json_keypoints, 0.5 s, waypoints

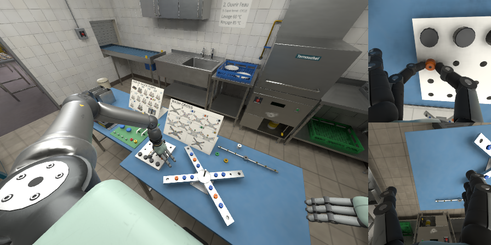R 397 -322 336, 0 0 -100, 0 100 0, 126, tips 0 -75 145, 23 74 147, 0 74 147, -23 74 147. L 435 396 39, 0 -8 -100, 8 99 -8, 17, tips 0 19 144, 23 -89 140, 0 -15 146, -23 -90 139. Base. Head 30 43. Camera 126 42 786, 63 37 -69, 50 -86 0
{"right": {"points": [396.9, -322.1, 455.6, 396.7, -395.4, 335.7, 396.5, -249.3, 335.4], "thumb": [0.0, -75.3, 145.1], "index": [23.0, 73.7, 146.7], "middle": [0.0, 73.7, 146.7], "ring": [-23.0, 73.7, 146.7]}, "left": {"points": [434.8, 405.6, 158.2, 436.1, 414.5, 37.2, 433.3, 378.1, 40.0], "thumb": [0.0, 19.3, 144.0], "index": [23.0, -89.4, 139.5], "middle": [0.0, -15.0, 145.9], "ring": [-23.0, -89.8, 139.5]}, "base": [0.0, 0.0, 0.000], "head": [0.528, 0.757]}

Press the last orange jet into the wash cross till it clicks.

{"right": {"points": [397.2, -322.2, 455.5, 397.0, -395.4, 335.5, 396.7, -249.3, 335.4], "index": [23.0, 73.6, 146.8], "middle": [0.0, 73.6, 146.8], "ring": [-23.0, 73.6, 146.8]}, "left": {"points": [433.7, 406.0, 164.3, 434.5, 407.3, 43.8, 432.8, 385.3, 45.6], "thumb": [0.0, 11.1, 141.5], "index": [23.0, -81.9, 143.4], "middle": [0.0, -2.8, 140.8], "ring": [-23.0, -87.8, 140.5]}, "base": [0.1, 0.1, 0.000]}
